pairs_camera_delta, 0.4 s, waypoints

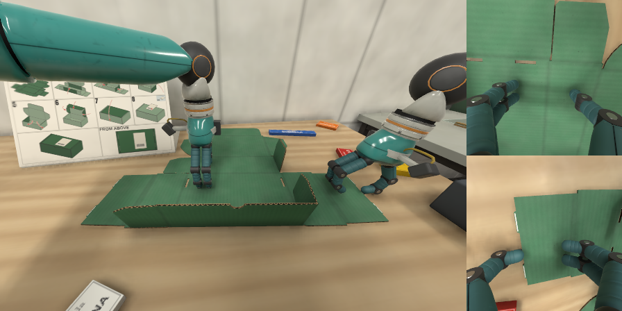R 266 80 358, -22 82 53, -98 -18 -13, 52, tips 0 -37 129, 12 32 131, -12 32 130. L -69 37 405, 0 85 53, -1 -53 85, 80, tips 0 49 146, 12 -48 147, -12 -48 147. Base. Head 0 33. Camera 270, 0 -84 -54

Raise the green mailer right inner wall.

R: position x=-8 y=-2 z=+0 rotation rx=-0.2 ry=-0.4 rz=+0.2 grip=-13 thumb thumb_x=+0 thumb_y=+6 thumb_z=+0 index index_x=+0 index_y=+0 index_z=+1 middle middle_x=+0 middle_y=+0 middle_z=+1 | L: position x=-2 y=+17 z=+8 rotation rx=+0.2 ry=+0.0 rz=+0.1 grip=-15 thumb thumb_x=+0 thumb_y=-3 thumb_z=+1 index index_x=+0 index_y=+6 index_z=+1 middle middle_x=+0 middle_y=+1 middle_z=+1 | base forward=+0 left=+0 turn_left=+0.0
